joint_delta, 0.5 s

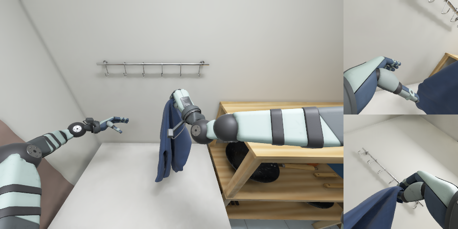R joints 147 24 48 121 10 57 -34, 562 -3 584, 84 31 -45, 41 18 89, 0, tips 12 31 105, 18 44 106, 3 44 107, -10 39 103. L joints 112 37 -1 54 -70 -21 35, 625 268 386, -3 -93 -38, -100 3 -1, 81, tips 13 10 103, 18 -89 104, 3 -89 105, -11 -90 102. Torso joints 796. Base. Head 0 35. Camera 143 1 806, 81 0 -58, 0 -100 0

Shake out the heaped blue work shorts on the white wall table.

R430524367353112209277500t507543470i496472483m503482489r500500500 L584448353623525535364500 B500500500 E500501
